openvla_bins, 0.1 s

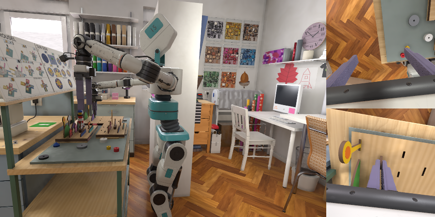R -627 48 1642, -4 98 17, 99 1 15, 5. L -342 -19 787, -4 98 17, -17 -17 97, 128. Base. Camera 416, 4 -98 -17

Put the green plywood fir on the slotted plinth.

128 121 127 128 128 128 0 128 128 128 128 128 128 255 128 128 128
